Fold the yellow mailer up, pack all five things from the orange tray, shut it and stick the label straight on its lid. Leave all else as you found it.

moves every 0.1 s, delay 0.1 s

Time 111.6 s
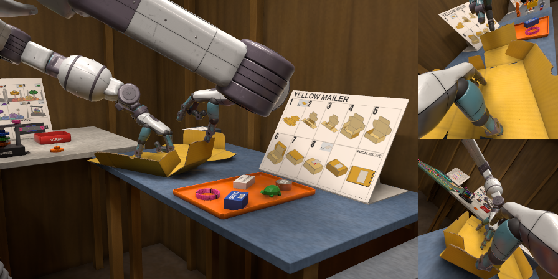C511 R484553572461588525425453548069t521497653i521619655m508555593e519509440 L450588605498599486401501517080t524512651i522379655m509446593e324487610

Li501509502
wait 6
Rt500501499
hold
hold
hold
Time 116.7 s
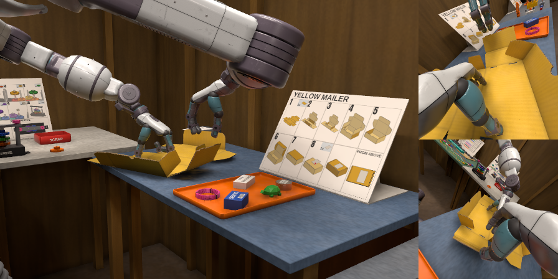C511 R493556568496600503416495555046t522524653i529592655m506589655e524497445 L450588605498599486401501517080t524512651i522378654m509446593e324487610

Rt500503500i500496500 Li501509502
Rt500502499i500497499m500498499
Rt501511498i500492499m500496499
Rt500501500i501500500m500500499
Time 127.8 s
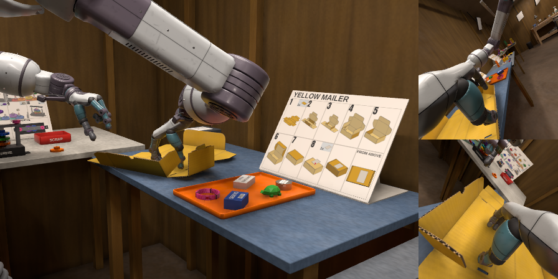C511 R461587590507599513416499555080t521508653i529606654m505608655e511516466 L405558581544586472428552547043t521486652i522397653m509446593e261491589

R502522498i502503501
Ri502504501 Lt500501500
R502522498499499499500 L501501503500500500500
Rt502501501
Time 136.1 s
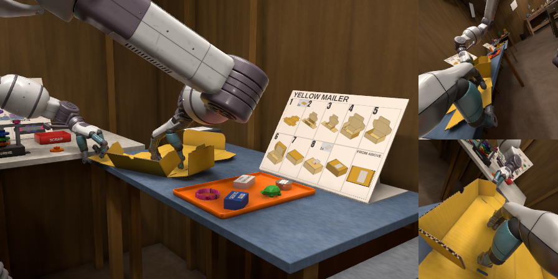C511 R461587591507599513416499555080t521506653i529606654m506607654e511516466 L395590612536591477425542550029t524476633i525408635m509446593e273501592

L515494511501500502500e512495509
L519498517504500507500e519492513
L521500520506500511500
L521501520509500514500
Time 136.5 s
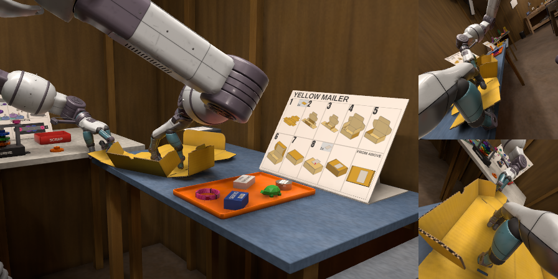C511 R461587591507599513416499555080t521506653i529606654m506607654e511516466 L401588618528594481422534552029t524476634i525408635m509446593e281498597

L520502516510500515500
L514503511510500515500t500500499
L507504505510500516500e518477515
L504504502511500516500e517476514
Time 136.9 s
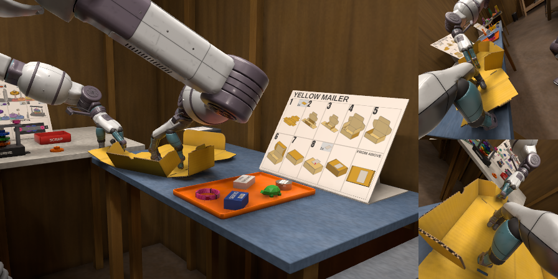C511 R461587591507599513416499555080t521506653i529606654m506607654e511516466 L406590623506600496417507555029t524476633i525408635m509446593e290491603

L504504501510500515500e519478512
L504505502510500515500
L504505502509500515500i499499501
L503504502506500510500
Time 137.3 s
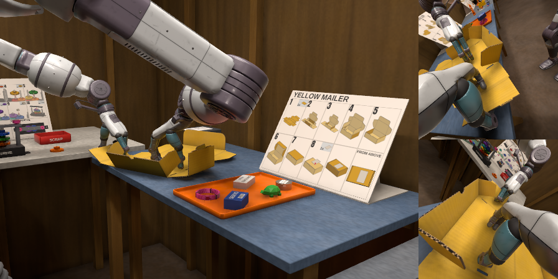C511 R461587591507599513416499555080t521506653i529606654m506607654e511516466 L406591623484598510418481554029t525477633i525409634m509446593e299483608

Li499498502
Lt499499500
hold
L501504502501500502500i499498502
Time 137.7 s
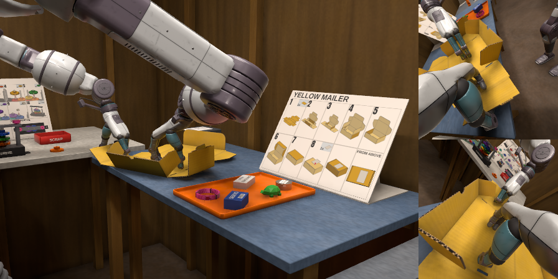C511 R461587591507599513416499555080t521507653i529607654m506607654e511516466 L406590623482598512419478554029t524477633i525408635m509446593e300482609

L503503500504500507500
L505503499508500513500i499498502
L507503498510500517500i499497502
L507503498510500517500e537486508
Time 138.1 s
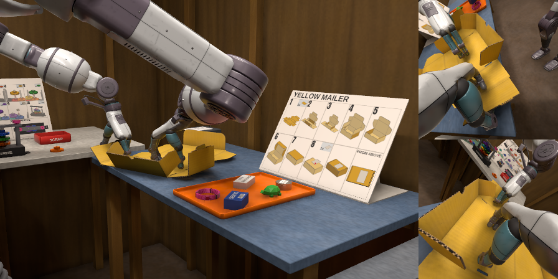C511 R461587591507599513416499555080t521507653i529606654m506607654e511516466 L407589623468592521423462551028t524476633i525411635m509446593e308478611

L507504498509499515500i499494502
L508505497508499513500
L510505496507500513500i498490502
L512505494506500512500i498488502
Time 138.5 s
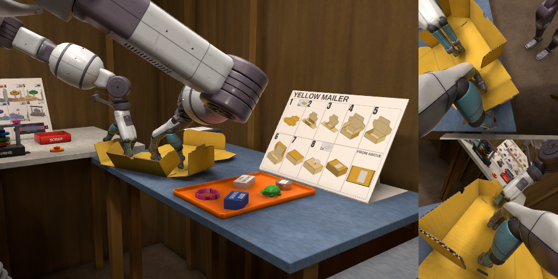C511 R460587590507599513416499555080t521506653i528606654m506607654e511516466 L409587622454583531430445546025t524476633i526416634m509446593e320474613

L518504490502500505500i498485503
L523504486497500497500i497483503
L520505488495500493500i498484502e501506499
L514506491494500491500i498488501e494507499
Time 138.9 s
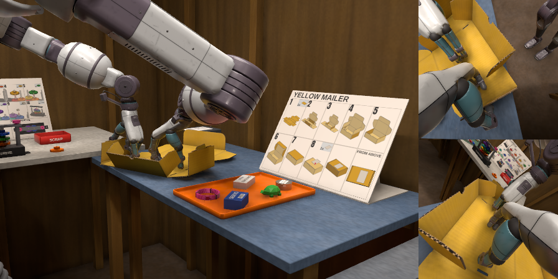C511 R461587590507599513416499555080t521506653i529606654m506607654e511516466 L415586617455584530429446546030t524476633i524407636m509446593e324475613

L511506493493500491500e489509498
L510506494492500490500i499497500e487511497
L509506495492500489500i499499500
L508507496492500489500i500503500
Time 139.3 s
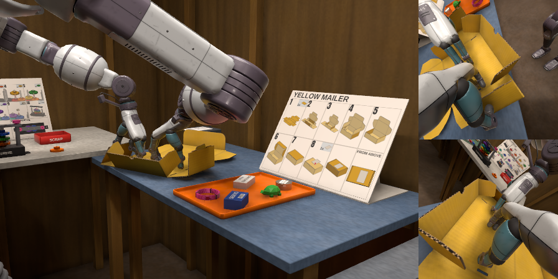C511 R461587591507599513416499555080t521506653i529606654m506607654e511516466 L420587614469593521423462551034t524476633i523398636m509446593e320477612

L507508496491501489500t501499500i501508499
L507509496491501488500i501508499
L505511498491500488500t502497499
L503513499492499489500t502495498
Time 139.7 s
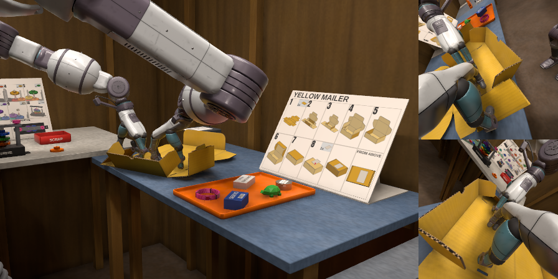C511 R461587591507599513416499555080t521507653i529607654m506607654e511516466 L424588612485598511418482555035t524480635i524406635m508443596e312484610

L502514500491499489500t502494497m500503498
L501512501491499488500t503493497m500504497
L496491506491499488500m500502498e476510493
L489472511492500489500m500501499e470498495
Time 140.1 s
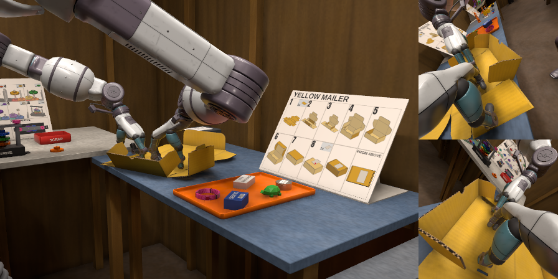C511 R461587591507599513416499555080t521507653i529607654m506607654e511516466 L425590611498600502417498555027t526474632i524407635m508445594e307490607

L482463517493500490500t498502501m500500499
L477465521494500492500
L483463524496500495500t497503501
L493462526e492485502
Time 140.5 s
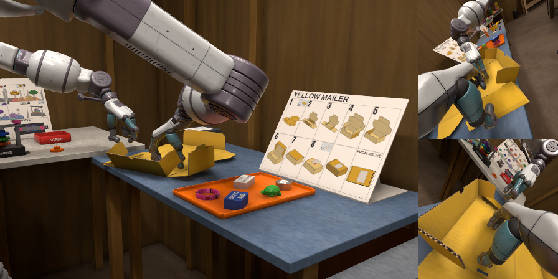C511 R461587591507599513416499555080t521506653i529607654m506607654e511516466 L417574618511599494417513555028t525475633i524407635m508446592e294488605

L508472529498500500500e511488506
L519486532e526496508
L525501532e534504508
L524509531
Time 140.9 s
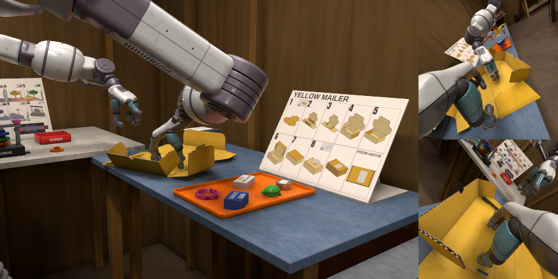C511 R461587591507599513416499555080t521507653i529607654m506607654e511516466 L423563632512599492418515555029t524476633i524407635m508446592e300484608

L520523523
L516534515
L510543507e521519496
L504542503e514517495
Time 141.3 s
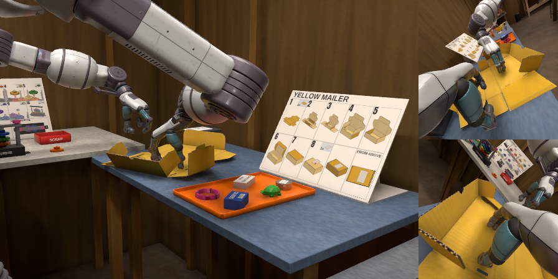C511 R461587591507599513416499555080t521507653i529607654m506607654e511516466 L429575638512599491418515555029t524476633i524407635m508446592e313491608

L501528502
L501512501
hold
hold
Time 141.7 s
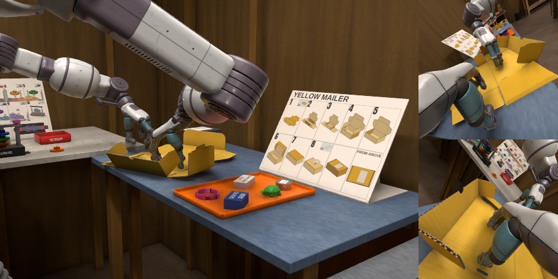C511 R461587591507599513416499555080t521506653i529607654m506607654e511516466 L429581638512599492417514555029t524476633i524407635m508446592e314494607

hold
hold
L501503502
hold
L501503502
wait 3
L503516501
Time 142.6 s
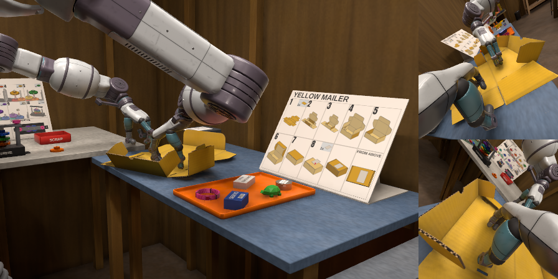C511 R461587591507599513416499555080t521506653i529607654m506607654e511516466 L429582638512599492417514555029t524476633i524407635m508446592e314494607

L504529500
L504529499
L504519500
L503511501
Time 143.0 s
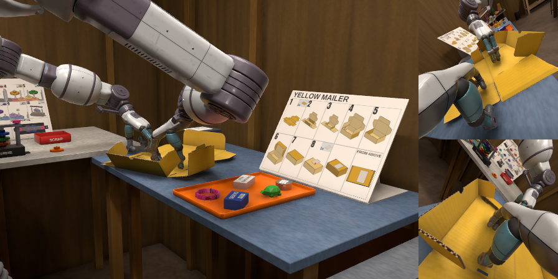C511 R461587591507599513416499555080t521506653i529607654m506607654e511516466 L430590638512599492417514555029t524476633i524407635m508446592e318499605

L502509501
hold
Lt500500501
hold
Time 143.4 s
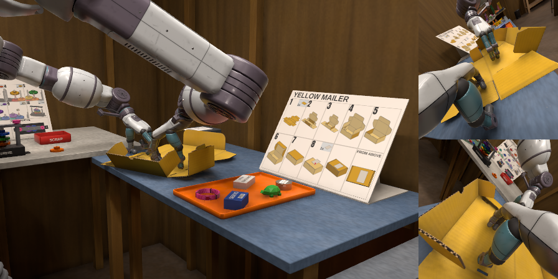C511 R461587591507599513416499555080t521506653i529607654m506607654e511516466 L431592638512599493417514555029t524476632i524407635m508446592e319501604

hold
L503506499t500501502
L505506498e503500501
L506506497
L507505497498501499500
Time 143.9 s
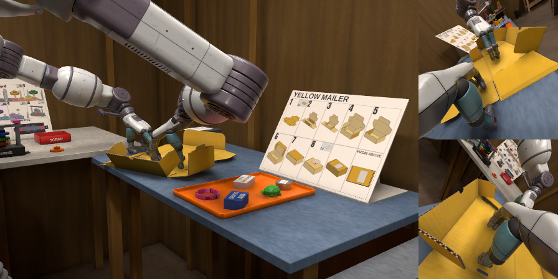C511 R461587591507599513416499555080t521506653i529607654m506607654e511516466 L432592637511599493417513555029t524476633i524407635m508446592e319500605

L505503499495501494500
L502500500492500488500
L500497501490500485500
L501496501489500484500
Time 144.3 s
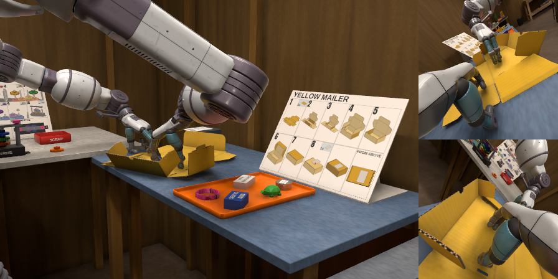C511 R461587591507599513416499555080t521506653i529606654m506607654e511516466 L432590637524596484420529553030t524477634i524407635m508446592e318505602

L502494501489500483500
L502493500489500483500t499498499
L503492499489500484500
L504491499490500486500
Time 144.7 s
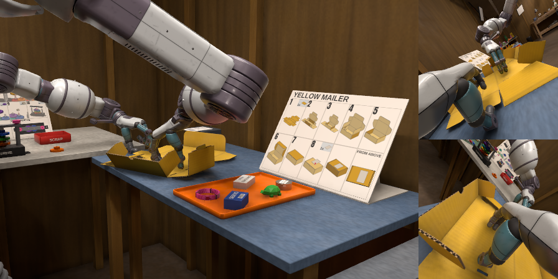C511 R461587591507599513416499555080t521506653i529606654m506607654e511516466 L432585637545584471430554547030t524478634i524407635m508446592e318513598

L508489497t500498499e506515491
L511489494t500498499e501512493
L515487491t500498499
L517489489t500498499
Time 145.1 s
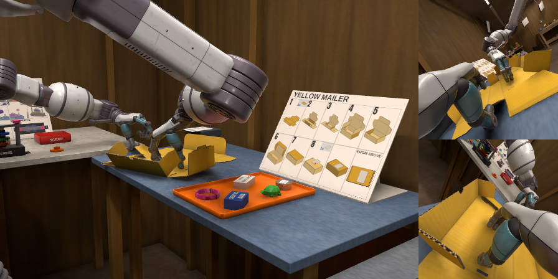C511 R461587591507599513416499555081t521506653i529606654m506607654e511516466 L434579636551580467434560544029t524476633i524407635m508446592e318517596

L522489488500500501500t500499500
L523489488501500502500
L524494486503500505500
L526502485504500508500t500501500e507491506
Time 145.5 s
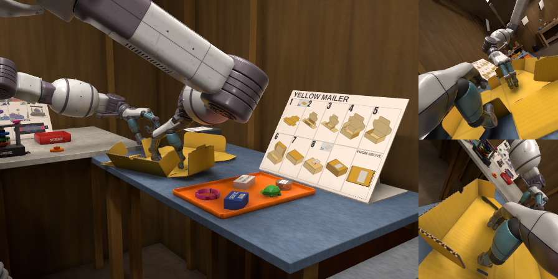C511 R461587591507599513416499555080t521507653i529607654m506607654e511516466 L444574629547583469431556546028t524475633i524407635m508446592e319516596

L527508485505500509500e511490507
L525513486506500509500e514492505
L522517488506500509500
L520520490506500509500t500501501
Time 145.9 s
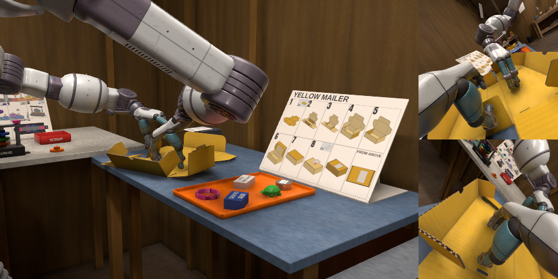C511 R461587591507599513416499555080t521506653i529607654m506607654e511516466 L453578623537590476425544550029t524476633i524407635m508446592e323513599

L515524491506500508500
L512523494505500507500
L508520497
L505512499
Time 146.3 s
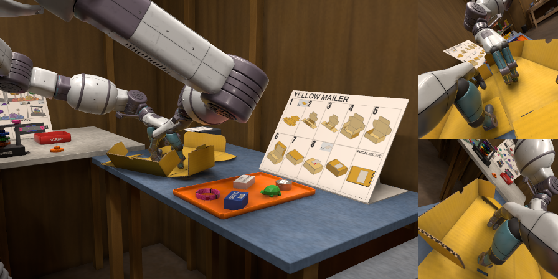C511 R461587591507599513416499555080t521506653i529607654m506607654e511516466 L458587620526595483421532553029t524476633i524407635m508446592e330512599

L502489501t501500500e495491506
L500465501
L492455501
L482461499499500499500
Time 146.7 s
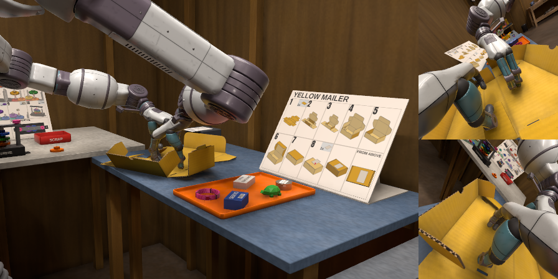C511 R461587591507599513416499555080t521506653i529607654m506607654e511516466 L457576619526595483421531553029t525477633i524407635m508446592e326506602

L474469496e463486506
L470476491498500499500e460487503
L467487485498500499500t499500500e458493499
L465498479498501499500e457498494
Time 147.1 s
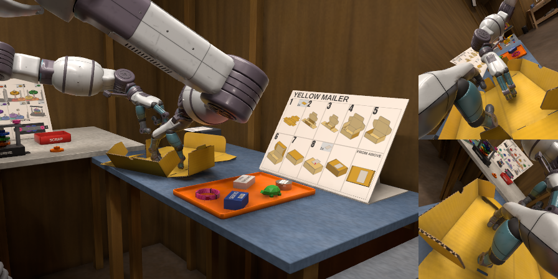C511 R461587591507599513416499555080t521506653i529607654m506607654e511516466 L447564616528595483421533552029t525477633i524407635m508446592e313501604

L464503477497501498500e457500492
L464502478e458498491
L463503478498500499500e459497489
L464502477498500499500e460496488
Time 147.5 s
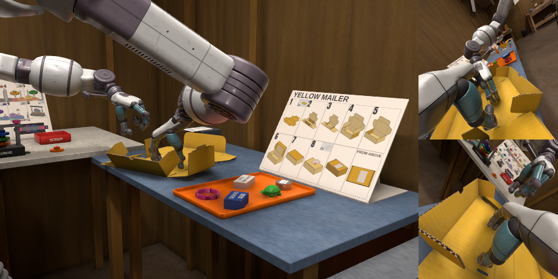C511 R461587591507599513416499555080t521506653i529607654m506607654e511516466 L431564605530594481422535552029t524477633i524407635m508446592e294500601

L464502477498501499500e461495488
L467504479498501499500e465495488
L480502488
hold
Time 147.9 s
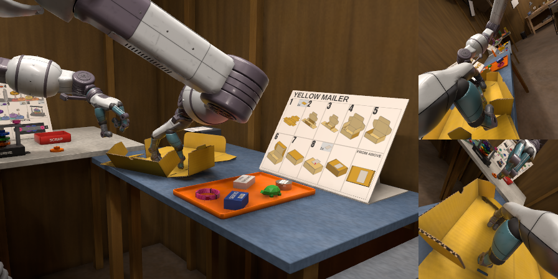C511 R461587591507599513416499555080t521506653i529607654m506607654e511516466 L415564595532593480423537551029t524477633i524407635m508446592e275497595

hold
hold
hold
hold
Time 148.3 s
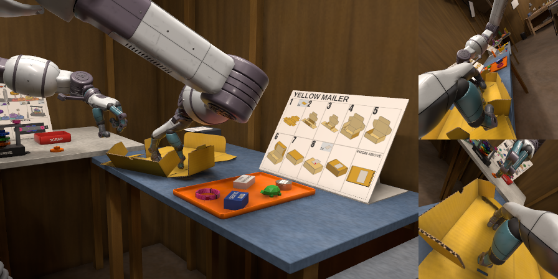C511 R461587591507599513416499555080t521506653i529607654m506607654e511516466 L415564595532593479423538551029t524477633i524407635m508446592e276497595

L501501502
hold
L501501502
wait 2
L507522499
L513540495
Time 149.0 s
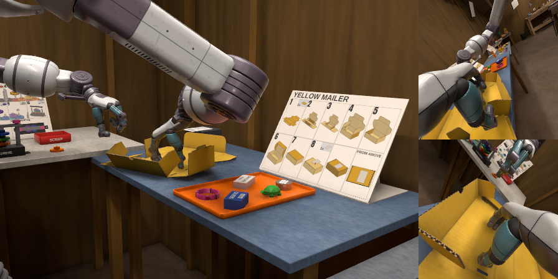C511 R461587591507599513416499555080t521506653i529607654m506607654e511516466 L415565595532593480423538551029t524477633i524407635m508446592e277499595

L518532492
L521509493e516506504
L522499493e515500506
L519500492e513502504
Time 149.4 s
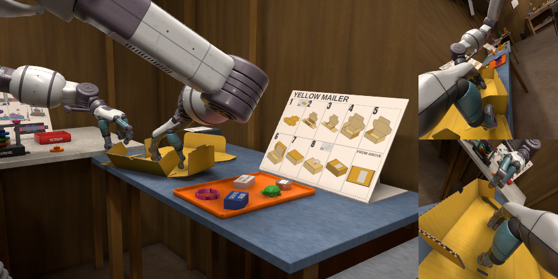C511 R461587591507599513416499555080t521506653i529607654m506607654e511516466 L422574592532593479423538551029t524477633i524407635m508446592e282504595

L512502495e507502502
L505498499
L496482500
L493466502t499501502i499499503
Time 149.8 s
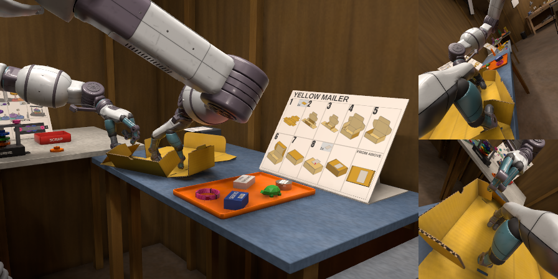C511 R461587591507599513416499555080t521506653i529607654m506607654e511516466 L427573589531593479423537551029t524477633i524407635m508446592e285503596

L502462513498501505500t497505509i498495508e504477512
L514469525497501510500t496508514i497493513e526478519
L521480537496502512500t499509516i498492514e539483520
L519492543496502513500
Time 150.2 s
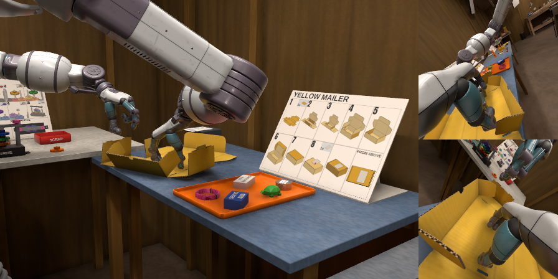C511 R461587591507599513416499555080t521506653i528606654m506607654e511516466 L427558593525594478421533551037t521481642i522402644m508446592e288496600

L516496546496502513500t501504505
L515497547497502513500t500504501
L515499547497502513500t500501500e551488512
L517501547498501513500t500499500e555486510
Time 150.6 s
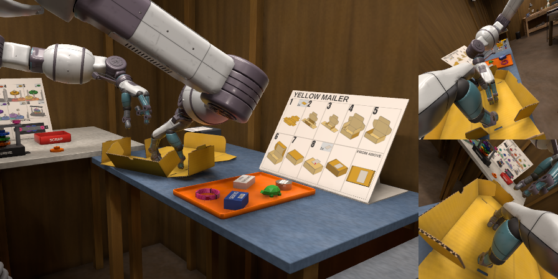C511 R461587591507599513416499555080t521506653i529607654m506607654e511516466 L433555612507596472418522552046t522488652i521397653m508446592e307492607

L519507545498501513500e561490506
L521513542498502513500t500499500e568493500
L520519534498502512500e569497495
L520519528499502510500e567497490
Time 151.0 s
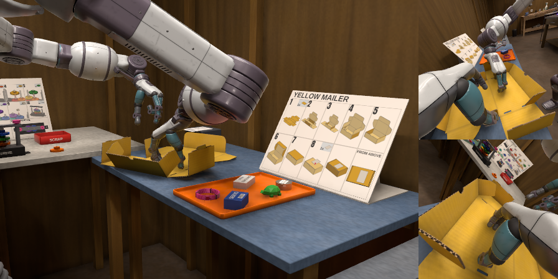C511 R461587591507599513416499555080t521506653i529607654m506607654e511516466 L440558632487593467416508554045t521488652i521397653m508446592e340488608

L516519522499501508500
L510511513500501505500
L504506505
hold
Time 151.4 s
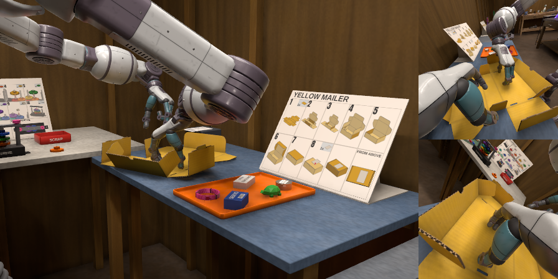C511 R461587591507599513416499555080t521507653i529607654m506607654e511516466 L445563638479591464416502555045t521487652i521397653m508446592e357488605

hold
hold
hold
L502503502
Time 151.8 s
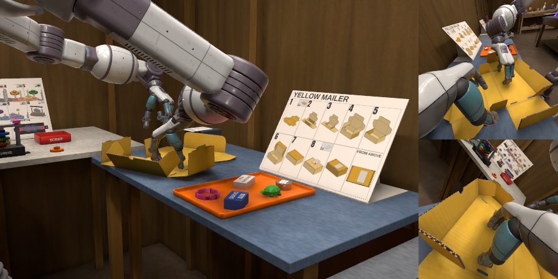C511 R461587591507599513416499555080t521506653i529607654m506607654e511516466 L445563639478591466417501555045t521487652i521397653m508446592e357488605

hold
L501503502
L501503502
hold
Li500500499
L495503498502500499500t500498496i500504494
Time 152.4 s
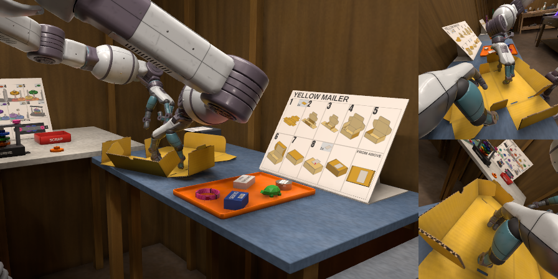C511 R461587591507599513416499555080t521506653i529607654m506607654e511516466 L445563639478591466417501555045t521487652i521397653m508446592e358488604

L485503492506500497500t501494489i501507488
L477503488508500494500t502490483i503509484
L472503485509500493500t502491485i503509488e428499510
L468503481510500492500t501491491i502509494e424496506
